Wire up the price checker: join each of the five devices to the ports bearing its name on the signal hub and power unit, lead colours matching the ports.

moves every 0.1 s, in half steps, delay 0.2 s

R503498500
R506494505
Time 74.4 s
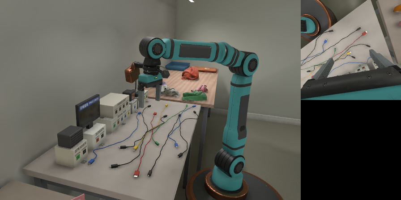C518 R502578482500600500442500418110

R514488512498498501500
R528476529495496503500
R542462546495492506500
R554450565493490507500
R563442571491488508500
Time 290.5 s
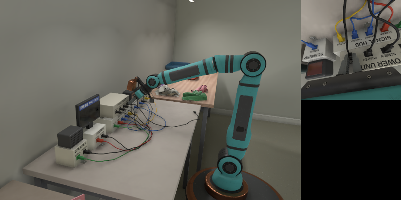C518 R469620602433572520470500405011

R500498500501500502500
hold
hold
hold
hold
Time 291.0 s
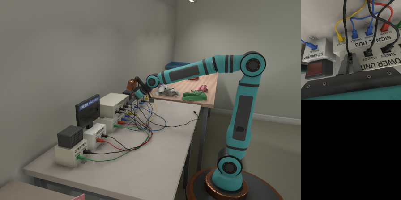C518 R469620602433572520470499404011

hold
R501496502503500503500
R503496501
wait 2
R504496501501502502510
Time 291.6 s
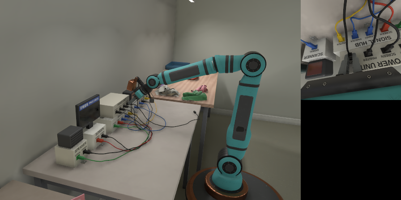C518 R469620602433571521471500404011

hold
hold
R502498499500500500500
R506494498
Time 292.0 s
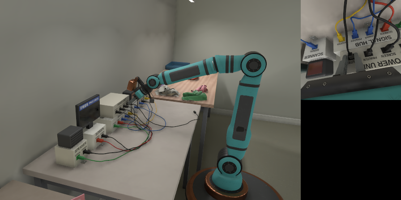C518 R469620602432571521470500405021

R511484496
R529466493500504500500
R552448486500512500500
R578446488500522500500
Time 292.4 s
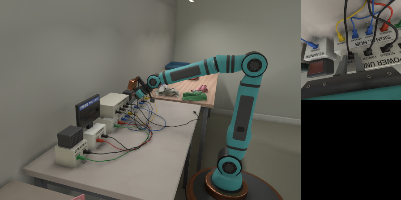C518 R470619602432571521470500405021

R603458498500532500500
R619482514500538500500
R625502526500540500500
R626516534500538500500
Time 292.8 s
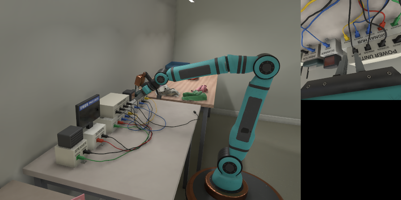C518 R484611601436571530457500410021

R625522537500538500500
R626522540500538500500
R626522540502540499500
R626524539502540499500
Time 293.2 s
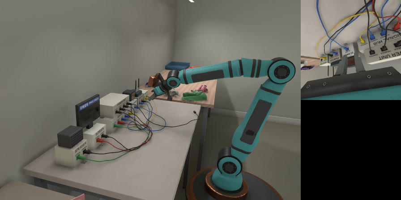C518 R506613607444570544437499422021

R624524539501540499500
R625524538500538500500
R626524538500538500500
R628524538500538497500
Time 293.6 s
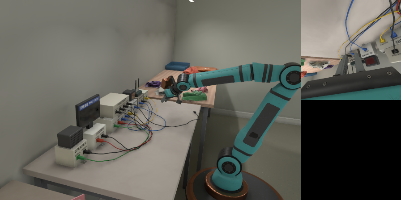C518 R528618614456570556421499439021

R628524537499540497500
R627524539501540498500
R627524537500540500500
R627526537501540498500
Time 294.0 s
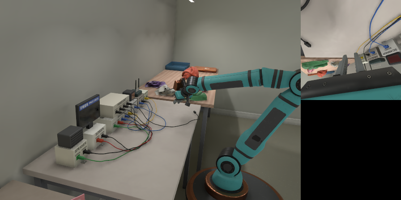C518 R550622620470570564409499459021

R625524537501538498500
R617522535501536498500
R604520531500532498500
R583516524500526498500
